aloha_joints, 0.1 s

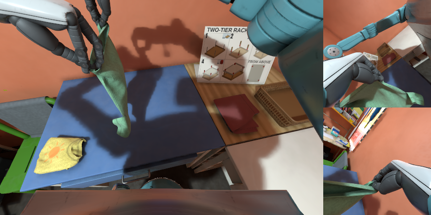R joints 116 -3 -86 58 101 -44 2, 583 176 1168, 16 31 -94, 45 82 35, 0, tips 14 44 122, 21 51 125, 4 53 124. L joints 115 66 -69 127 123 -64 -5, 364 132 1169, 5 -19 -98, -29 94 -20, 0, tips 10 -49 122, 20 -37 120, 5 -56 128. Torso joints 270. Base. Head 0 55. Camera 162 -12 1313, 57 1 -82, 0 -100 -1
[1.999, 1.159, -1.204, 2.221, 2.141, -1.124, -0.093, 0.00, 0.010, -0.049, 0.122, 0.020, -0.037, 0.120, 0.005, -0.056, 0.128, 2.022, -0.054, -1.503, 1.011, 1.771, -0.770, 0.030, 0.00, 0.014, 0.044, 0.122, 0.021, 0.051, 0.125, 0.004, 0.053, 0.124, 0.270, 0.000, 0.000, 0.000, -0.002, 0.958]

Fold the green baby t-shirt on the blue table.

[1.986, 1.073, -1.224, 2.211, 2.066, -1.095, -0.027, 0.00, 0.019, -0.078, 0.107, 0.018, -0.026, 0.113, 0.005, -0.038, 0.118, 1.990, 0.018, -1.493, 1.071, 1.770, -0.764, 0.006, 0.00, 0.020, 0.072, 0.107, 0.019, 0.030, 0.114, 0.005, 0.042, 0.119, 0.270, 0.000, 0.001, 0.002, -0.002, 0.958]
